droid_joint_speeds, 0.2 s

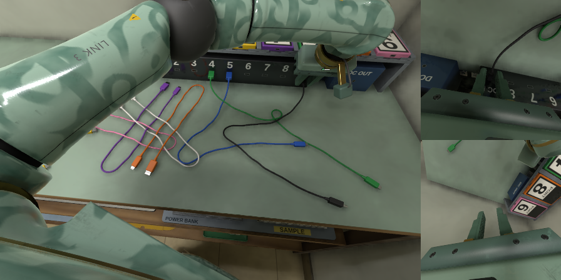R joints 139 25 -111 72 142 -111 113, 632 -200 1076, 22 -14 -97, 56 83 0, 26. L joints 106 -6 -99 53 101 -95 110, 677 -17 866, 39 14 -91, -34 94 0, 21. Torso joints 204. Base. Head 26 57. Camera 191 30 1222, 49 23 -84, 43 -90 0

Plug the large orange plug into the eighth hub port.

[0.34, 0.01, -0.03, 0.82, 0.21, 0.10, 0.65, 0.77, 0.00, 0.00, 0.00, -0.01, 0.00, 0.00, -0.01, 0.81, 0.000, 0.000, 0.000, 0.00, 0.00, 0.00]
